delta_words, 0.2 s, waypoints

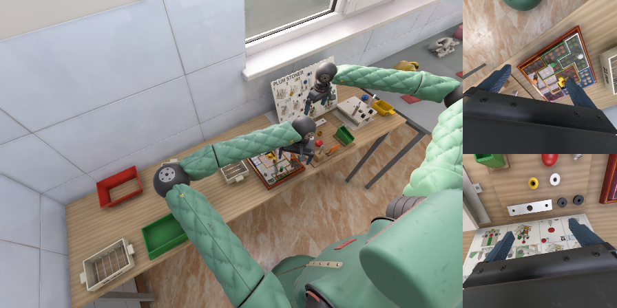R 378 802 831, 0 100 0, -84 0 -54, 110. L 217 804 518, 0 100 0, -95 0 30, 110. Base. Camera 958, -6 82 57, 100 8 0

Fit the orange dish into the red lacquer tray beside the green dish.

R up 1 near 1 L up 3 tipaway 0 B500500500
